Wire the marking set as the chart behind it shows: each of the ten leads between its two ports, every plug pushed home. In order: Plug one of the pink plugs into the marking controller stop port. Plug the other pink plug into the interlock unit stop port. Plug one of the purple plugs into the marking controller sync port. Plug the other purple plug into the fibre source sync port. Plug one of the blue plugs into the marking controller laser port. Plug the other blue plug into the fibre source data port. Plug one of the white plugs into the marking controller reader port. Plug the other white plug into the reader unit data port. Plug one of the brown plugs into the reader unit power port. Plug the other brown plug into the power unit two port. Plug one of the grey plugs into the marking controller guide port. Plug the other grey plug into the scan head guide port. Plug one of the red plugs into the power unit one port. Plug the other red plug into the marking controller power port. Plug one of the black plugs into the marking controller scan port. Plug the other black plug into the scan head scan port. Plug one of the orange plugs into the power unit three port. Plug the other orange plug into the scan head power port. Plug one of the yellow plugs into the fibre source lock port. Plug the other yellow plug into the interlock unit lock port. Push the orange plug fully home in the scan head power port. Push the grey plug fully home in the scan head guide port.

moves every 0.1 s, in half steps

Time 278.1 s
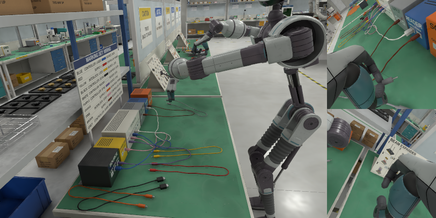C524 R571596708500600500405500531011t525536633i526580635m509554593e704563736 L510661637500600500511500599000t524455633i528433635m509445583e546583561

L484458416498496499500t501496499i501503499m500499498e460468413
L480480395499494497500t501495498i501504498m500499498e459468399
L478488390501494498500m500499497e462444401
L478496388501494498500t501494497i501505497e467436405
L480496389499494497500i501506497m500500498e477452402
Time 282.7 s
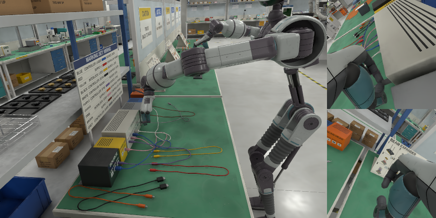C524 R571596708499600500405500531011t525536633i526580635m509554593e704563736 L469665557499600500500500600000t523454633i528433635m509444579e534563505

L488500502t502490495i502510495
L480498503t502489495i502510494
L474498505
L474500505i502511494e497498523
L475500503
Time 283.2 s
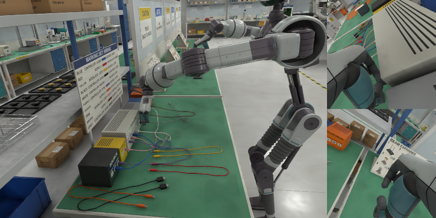C524 R571596708499600500405499531011t525536633i526580635m509554593e704563736 L467665558499600500499500600000t521452632i527432636m509444579e534563508

hold
hold
Lt505488494i503515491
L479500504t507481489i505522486m500500501
Lt508477486i506525482
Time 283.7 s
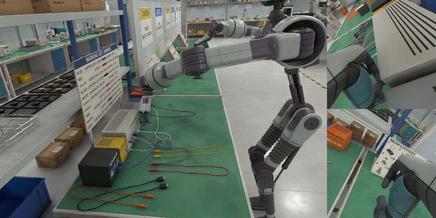C524 R572596708499600500405499531011t525536633i526580635m509554593e704563736 L467665557499600500499500600000t520451632i528432636m509444579e534563508

L476502506m500501500
Lm500500499
Li506526482
hold
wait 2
L481500503
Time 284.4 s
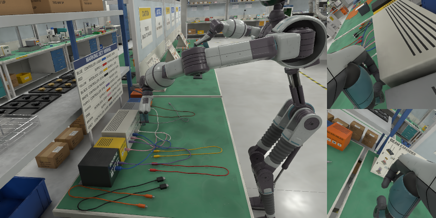C524 R572596708499600500405499531011t525536633i526580635m509554593e704563736 L467665558498600500499500600000t520450632i527432636m509444579e534563508

L486500503
L493502501
L496502500
L495502502
L495502502
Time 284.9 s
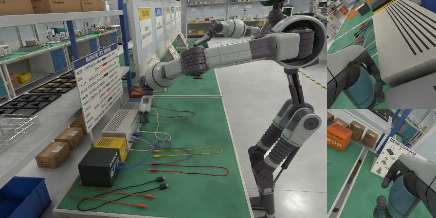C524 R571596708499600500405500531011t525536633i526580635m509554593e704563736 L467665558498600500499500600000t521450632i527433636m509444579e534563507

hold
hold
hold
L497502501500500500500
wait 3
Lt506478487i505524484
Lt505487492i503514490m500501504
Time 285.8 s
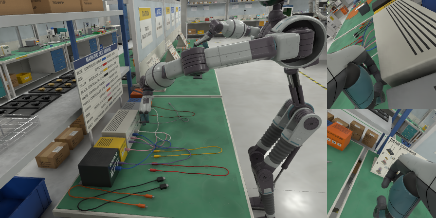C524 R571596708499600500405500531011t525536633i526580635m509554593e704563736 L467665558498600500498500600000t522450632i528433636m509444579e534563507

Lt503502499i500499497m500500507
Lt503510501i499490499m500502511
Lt503511502i498489500m500501510
L496500499t503511502i498490501m500500507
Lt503508501i499497500
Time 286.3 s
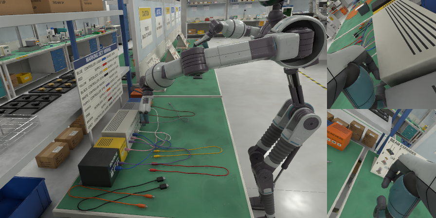C524 R571596708499600500405500531011t525536633i526580635m509554593e704563736 L467665558498600500499500600008t525462633i526421635m509446592e534563507

Lt501503500
Lt499499500i500501500
Lt499497500
hold
L501500503499502497500
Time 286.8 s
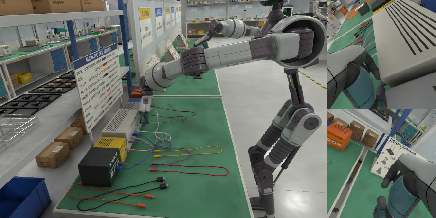C524 R571596708499600500405500531011t525536633i526580635m509554593e704563736 L467665558499600500499500600008t524462633i526422635m509445592e534563507

L500500504500506496500
L501500507500506496500
L502498505
L503498503500502500500
hold
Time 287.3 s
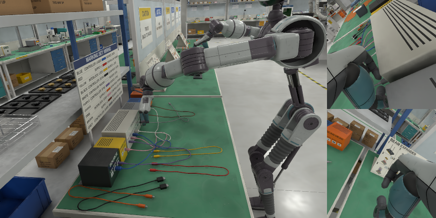C524 R571596708499600500405500531011t525536633i526580635m509554593e704563736 L468665559501600500503500600008t524462633i526422635m509445592e534563508

hold
L501500498
L503500497
hold
hold
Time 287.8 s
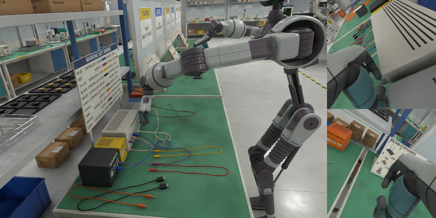C524 R571596708499600500405500531011t525536633i526580635m509554593e704563736 L468665558501600500503500600008t524462633i526422635m509445592e534562507

hold
Lt500498500i501503500
Lt500497500i501505500
Lt500497500
Lt499496500i500505500
Li500505500
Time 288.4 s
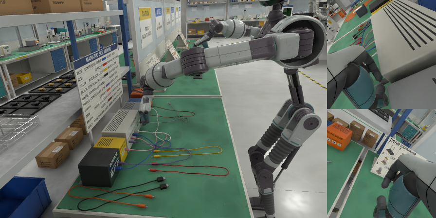C524 R571596708499600500405500531011t525536633i526580635m509554593e704563736 L468665558501600500503500600001t524458633i527428635m509445592e534562507

Lt500497500i500505500
Lt500496500i500505500
Lt500496500i500505500
Lt500499500i500499500
Lt502492496i502508495m500500499
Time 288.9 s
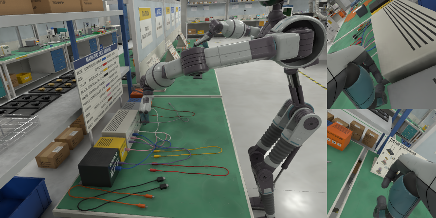C524 R571596708499600500405500531011t525536633i526580635m509554593e704563736 L468665558501600500503500600000t524455634i527431636m509445592e534562507

Lt503483490i504517489m500501496
Lt504476484i505524483
Lt503479487i504521486m500500496
Lt504479487i505521486m500500496
Lt504478487m500500496
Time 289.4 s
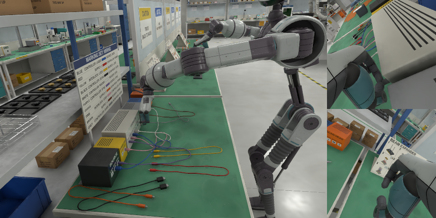C524 R571596708499600500405500531011t525536633i526580635m509554593e704563736 L468665558501600500503500600000t524452632i528434635m509446587e534562507

Li505522485m500500496
Lt504477486m500500496
L497502501
L493502501i505523484m500500496
L490500503
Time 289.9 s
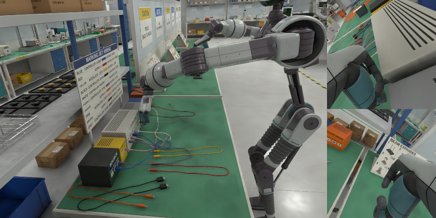C524 R571596708499600500405500531011t525536633i526580635m509554593e704563736 L468665558501600500503500600000t524452633i528434635m509446581e534563507

L488500502t504479487i505522486m500499498
L486500503t503481489i504520488
L484500502t503483490i504518489
Lt503485492i503516491m500500501
R496502500
